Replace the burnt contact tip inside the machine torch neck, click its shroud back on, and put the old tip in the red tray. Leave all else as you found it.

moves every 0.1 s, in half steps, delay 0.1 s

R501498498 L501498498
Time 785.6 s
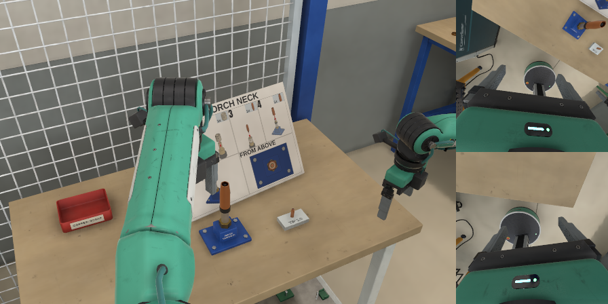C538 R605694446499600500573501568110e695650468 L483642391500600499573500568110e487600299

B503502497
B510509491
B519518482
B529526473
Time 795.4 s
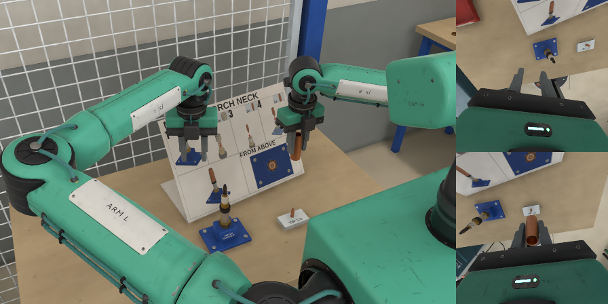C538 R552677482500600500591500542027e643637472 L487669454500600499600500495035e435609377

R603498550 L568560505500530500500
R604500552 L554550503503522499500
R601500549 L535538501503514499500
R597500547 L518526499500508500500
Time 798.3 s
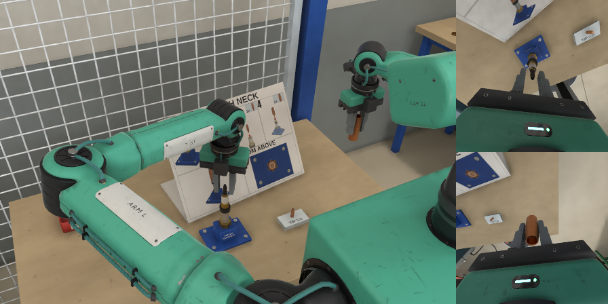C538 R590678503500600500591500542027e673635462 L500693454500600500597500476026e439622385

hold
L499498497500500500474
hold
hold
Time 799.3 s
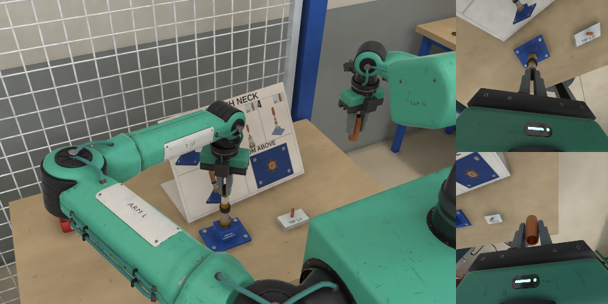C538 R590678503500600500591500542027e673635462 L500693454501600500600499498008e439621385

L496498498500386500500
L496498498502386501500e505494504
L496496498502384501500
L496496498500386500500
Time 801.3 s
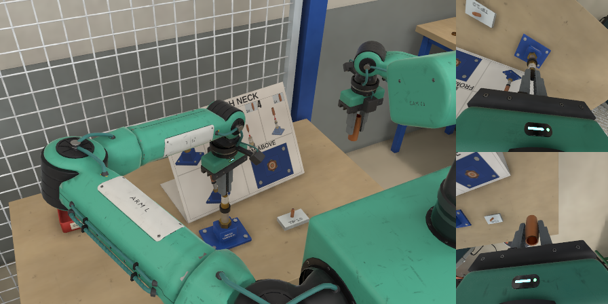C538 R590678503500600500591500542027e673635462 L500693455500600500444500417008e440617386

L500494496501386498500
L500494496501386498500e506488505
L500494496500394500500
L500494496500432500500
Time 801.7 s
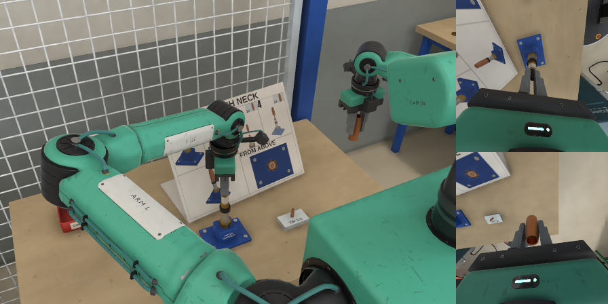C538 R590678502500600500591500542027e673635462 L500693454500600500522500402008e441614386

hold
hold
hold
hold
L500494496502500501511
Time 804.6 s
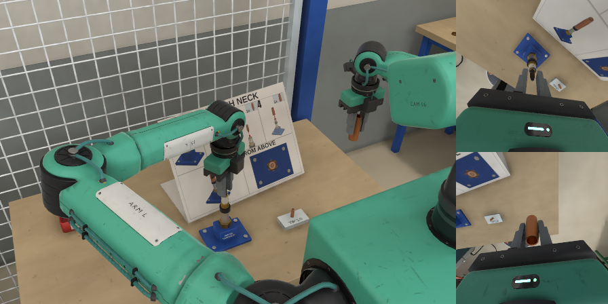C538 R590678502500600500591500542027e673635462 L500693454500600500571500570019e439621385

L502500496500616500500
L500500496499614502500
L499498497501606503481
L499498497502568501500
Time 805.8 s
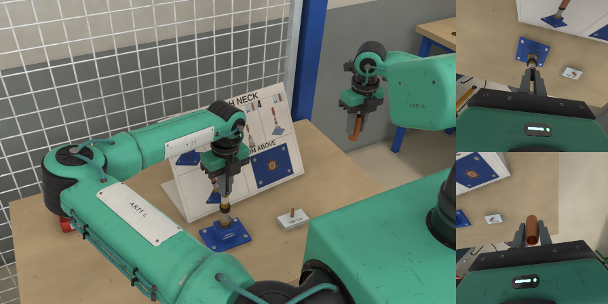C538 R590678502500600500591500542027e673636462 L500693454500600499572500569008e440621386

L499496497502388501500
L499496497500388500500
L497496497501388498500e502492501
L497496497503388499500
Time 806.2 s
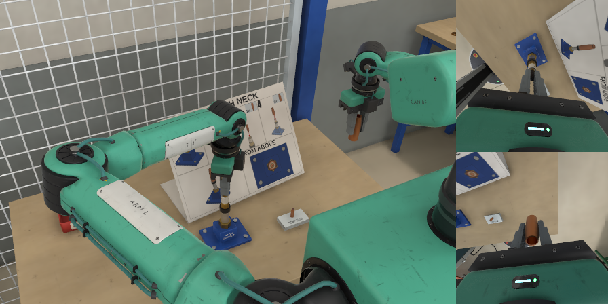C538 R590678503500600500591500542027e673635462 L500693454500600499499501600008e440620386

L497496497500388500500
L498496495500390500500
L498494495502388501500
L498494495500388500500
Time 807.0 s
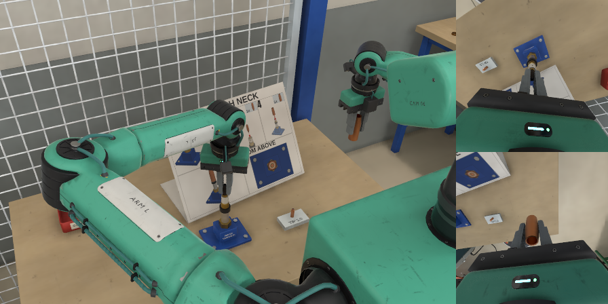C538 R590678503500600500591500542027e673635462 L500693455500600500400500494008e440618386

L500494496501388498500
L500494496500390500500e505492504
L500494496500388500500
L500494496500388500500
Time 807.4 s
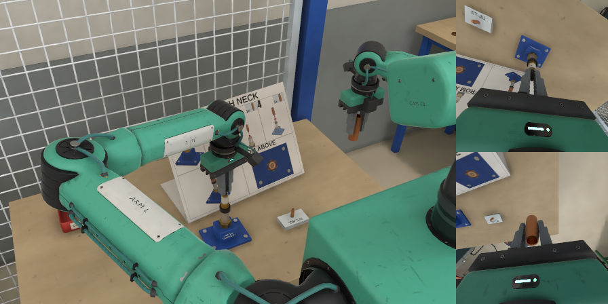C538 R590678503500600500591500542027e673635462 L500693455500600500435500424008e440617386

L500492496500388500500
L500492496500388500500e506490505
L502492496500396500500e504486502
L502492496502434501500
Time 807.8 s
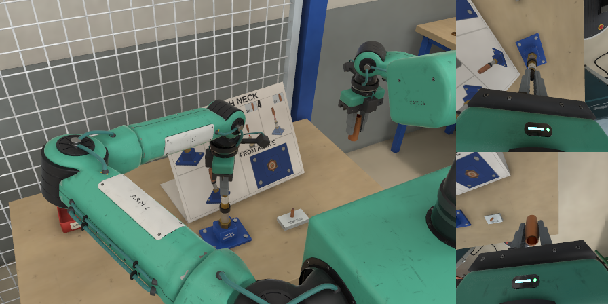C538 R590678503500600500591500542027e673636462 L500693454500600499510499401008e441615386

hold
L502492496500496500500
hold
hold
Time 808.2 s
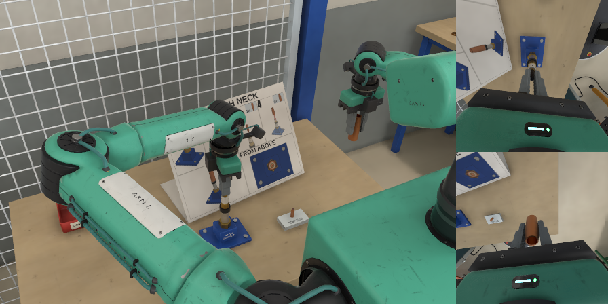C538 R590678503500600500591500542027e673635462 L500693454500600499530500405008e441615386

L502492496500502500510
L502492496500510500500
L500496496500546500500
L497502497500586500500
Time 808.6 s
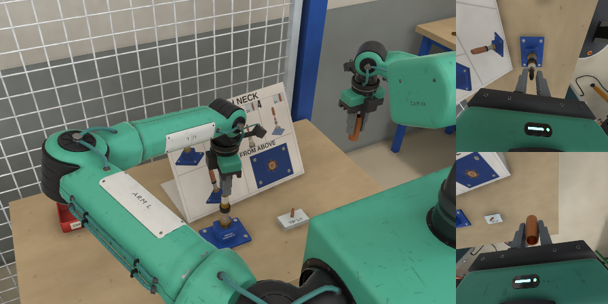C538 R590678502500600500591500542027e673635462 L501692454500600500517500401018e441615386

L496502498500608500500
L499500497500612500500
L499500497500612500500
L500498496502612501500e503504503
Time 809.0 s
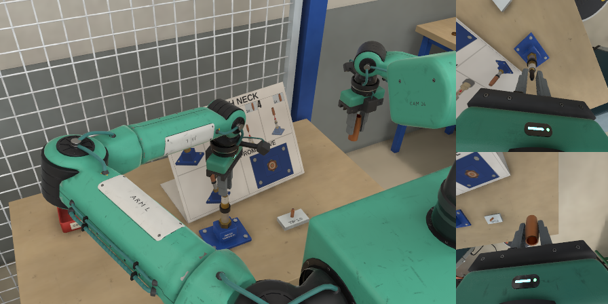C538 R590678502500600500591500542027e673636462 L500692454500600499441500419018e440617386

L499498497502612501500
L499498497500612500500
L497500497500612500500
L499498497500612500500
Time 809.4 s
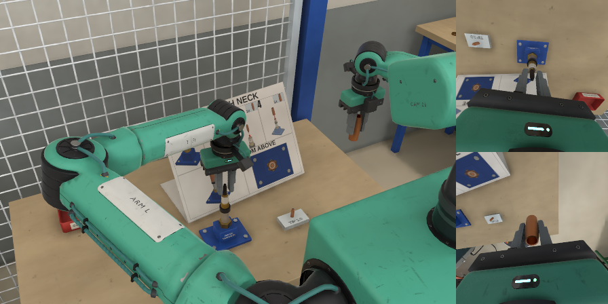C538 R590678502500600500591500542027e673636462 L500692454500600500401500487018e440618386

L500498496500610500500e503502503
L500500496500612500500
L499500497502612501500
L499500497502612501500
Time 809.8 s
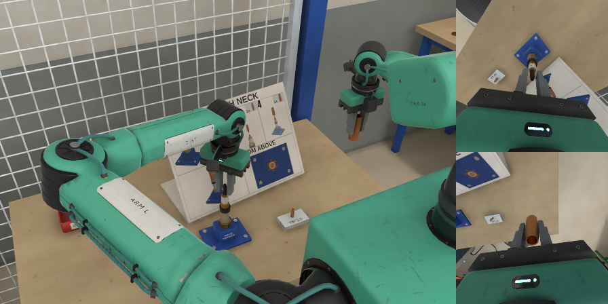C538 R590678502500600500591500542027e673635462 L500693454500600500422500563018e440619386

L499498497500612500500
L499498497499612502500
L499498497500612500500e503502503
L500498496500612500500
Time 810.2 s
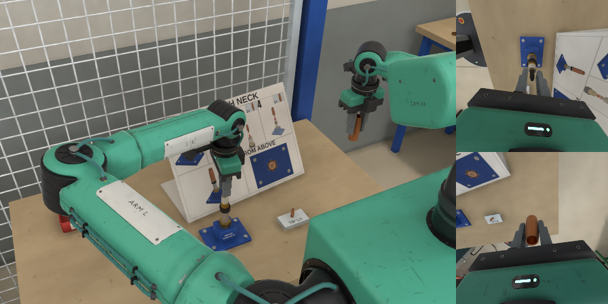C538 R590678502500600500591500542027e673635462 L500693454500600500492500600018e440620386

L499498497500612500500
L499498497500612500500
L499498497500612500500
L499500497500612500500e503504503
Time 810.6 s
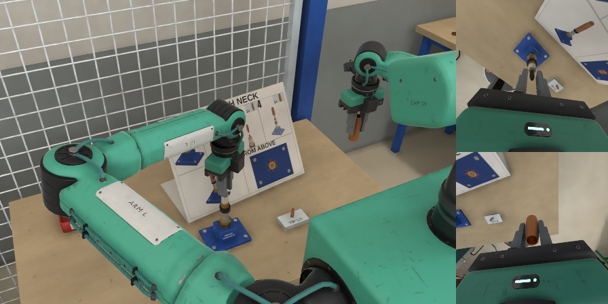C538 R590678502500600500591500542027e673635462 L500693454500600500567500575018e439621385

L500500496500612500500
L499498497502612501500
L499498497502612501500
L499498497499604502481
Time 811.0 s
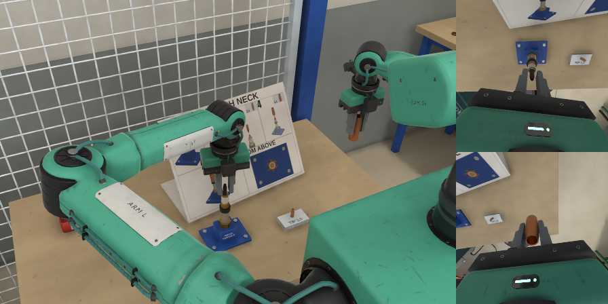C538 R590678502500600500591500542027e673635462 L500693454501600500600499503018e439622385

L499498497499566502500
L499498497500516500500
L499498497500458500500e505492504
L499498497500414500500
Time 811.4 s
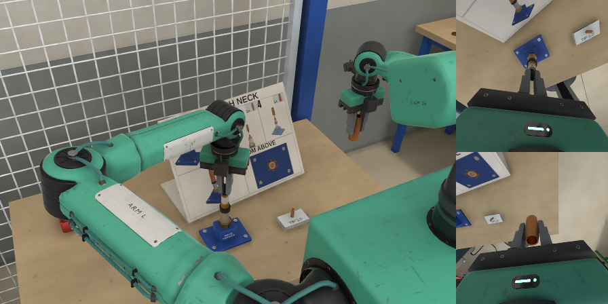C538 R590678502500600500591500542027e673635462 L500693454500600500599500486008e439621385

L499498497500392500500
L499498497500388500500
L499498497500388500500
L499498497501388498500
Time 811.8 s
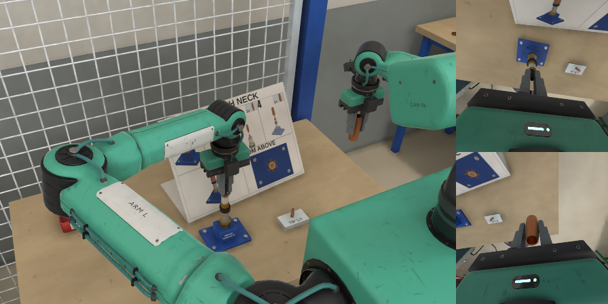C538 R590678502500600500591500542027e673636462 L500693454500600499579500561008e440621386

L499498497501388498500e500494500
L499496497500388500500
L499496497500388500500
L499496497503388499500
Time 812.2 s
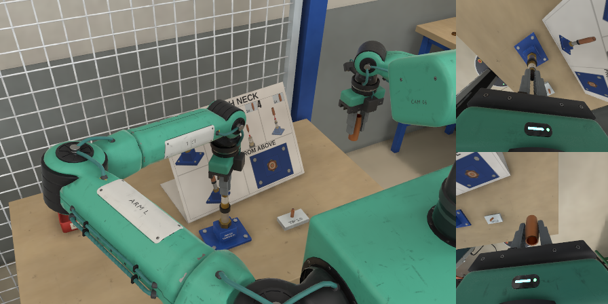C538 R590678502500600500591500542027e673635462 L500693454500600499511501599008e440620386

L499496497503388499500
L500496496500390500500e505496504
L500496496500390500500
L500496496503388499500
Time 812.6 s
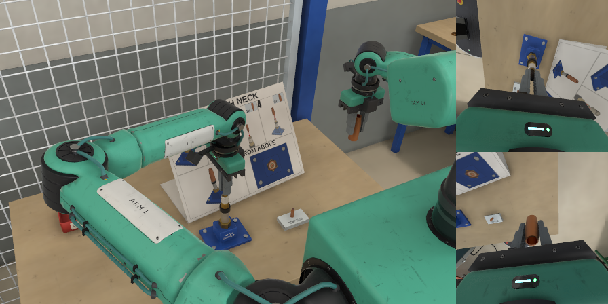C538 R590678503500600500591500542027e673636462 L500693455500600499436500577008e440619386

L500496496503388499500
L500496496500388500500e505492504
L500496496500388500500
L500496496500388500500
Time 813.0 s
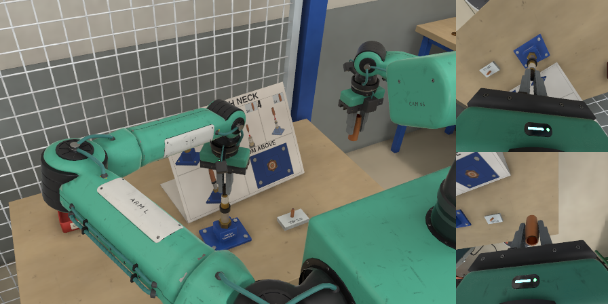C538 R590678503500600500591500542027e673636462 L500693455500600500400500506008e440618386

L500494496501388498500
L500494496500388500500
L500494496500388500500e505492504
L500494496500390500500
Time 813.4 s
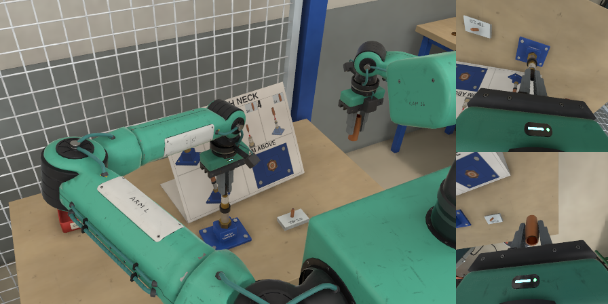C538 R590678503500600500591500542027e673635462 L500693455500600500427500432008e440617386

L500494496500388500500
L500494496500388500500
L502494496501388498500e502492501
L502494496501396498500
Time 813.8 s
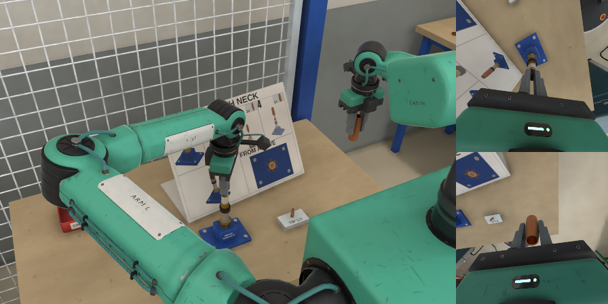C538 R590678503500600500591500542027e673635462 L500693454500600500499500400008e440616386

L502494496500434500500
L502494496500474500500
hold
hold
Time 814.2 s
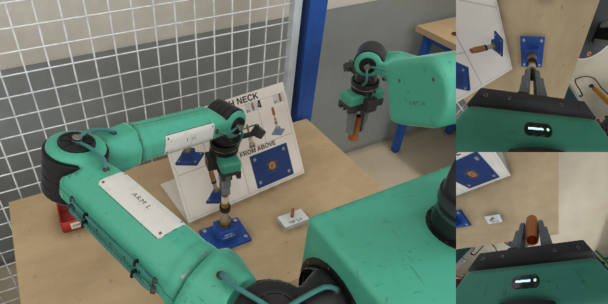C538 R590678502500600500591500542027e673635462 L500693454500600499529499404008e441615386

hold
L500498496500500500500
hold
hold
hold
L499498497
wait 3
L500496496500502500511
L502494496502510501500
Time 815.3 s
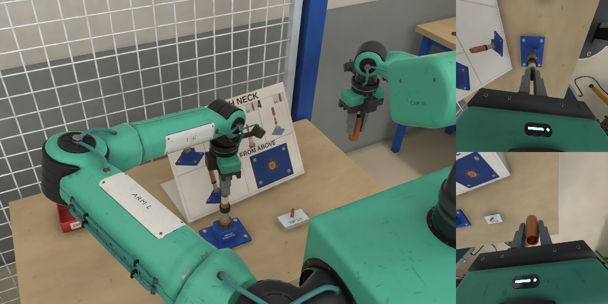C538 R590678502500600500591500542027e673635462 L500692454500600499529499404014e441615386

L502494496502546501500
L499498497500586500500
L497500497500608500500
L497500497500612500500
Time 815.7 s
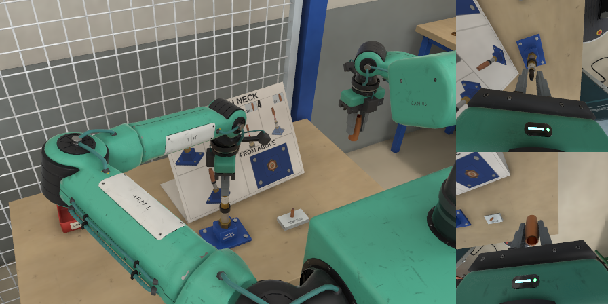C538 R590678502500600500591500542027e673635462 L500692454500600500477500403019e440616386

L499498497500612500500
L499498497500612500500e503504503
L499498497500610500500
L499498497502610501500
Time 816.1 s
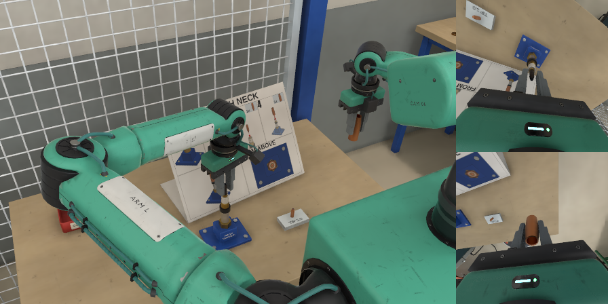C538 R590678502500600500591500542027e673636462 L500692454500600499414500449019e440617386

L499498497502612501500
L500500496500612500500
L500500496500612500500e503502503
L499500497500612500500
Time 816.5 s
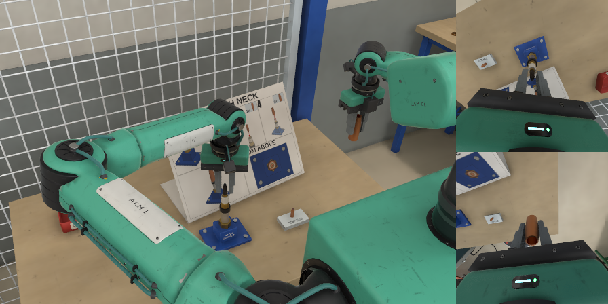C538 R590678502500600500591500542027e673635462 L500692454500600500404500528019e440619386

L499498497500612500500
L499500497500612500500
L499498497502612501500
L499498497502612501500
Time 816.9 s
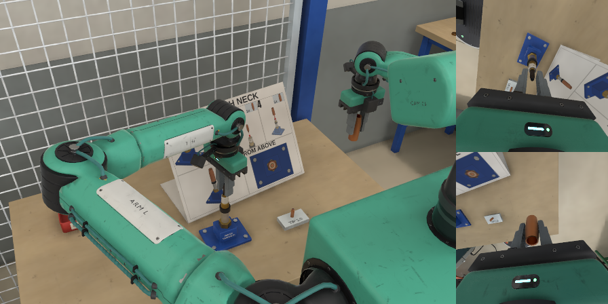C538 R590678502500600500591500542027e673635462 L500692454500600500454500589019e440620385

L499498497499612502500
L499498497499612502500e503502503
L500498496500612500500
L500498496500612500500
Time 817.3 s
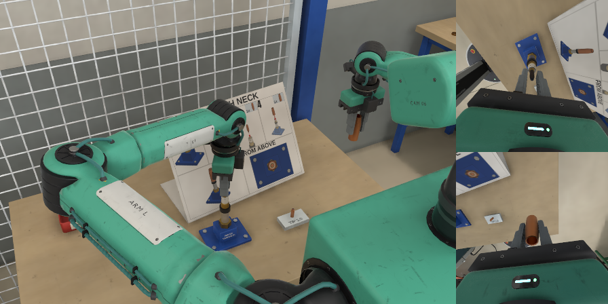C538 R590678502500600500591500542027e673635462 L500692454500600500532500595019e439620385

L499500497500612500500
L499500497500612500500e503504503
L499500497500612500500
L499498497500612500500
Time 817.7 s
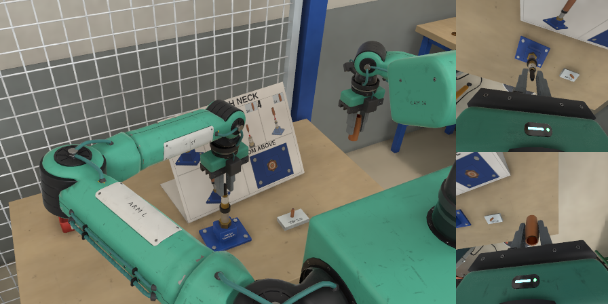C538 R590678502500600500591500542027e673635462 L500693454500600500591500541019e439621385

L499498497499610502500
L499498497501604503481
L501498498502566501500
L499498497500518500500e505494504
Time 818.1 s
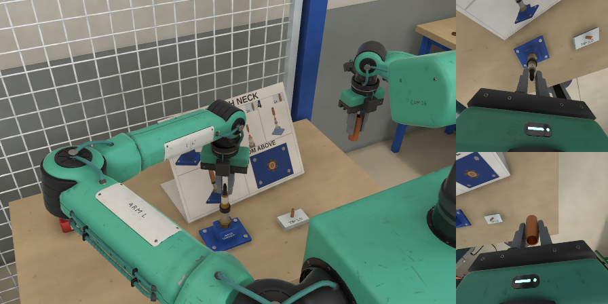C538 R590678502500600500591500542027e673635462 L500693454500600500597500475009e439622385

L500498496500458500500
L500498496500414500500
L500498496501392498500
L499498497501388498500
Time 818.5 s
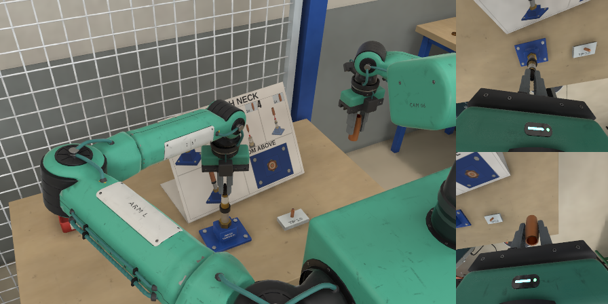C538 R590678503500600500591500542027e673636462 L500693454500600500597500524008e439621385

L499496497501388498500
L499496497500388500500e503498503
L499496497501388498500
L500496496501388498500
